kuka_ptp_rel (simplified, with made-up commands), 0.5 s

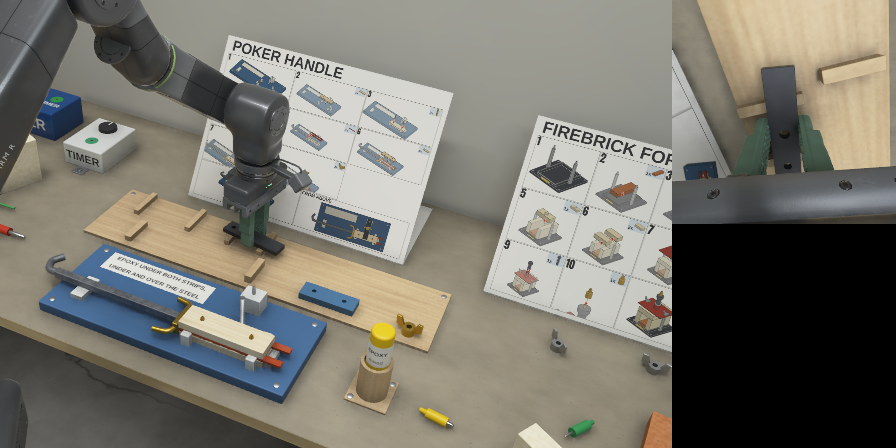R joints 42 60 66 0 53 92, 467 -457 28, 0 0 -100, -72 69 1, 25. Torso joints 471. Base. Camera -494 -298 772, 77 -24 -59, -23 -97 10

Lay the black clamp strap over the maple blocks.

PTP_REL {A1 1.31, A2 -6.59, A3 4.21, A4 0.07, A5 2.48, A6 8.62}
GRIP(0.4)
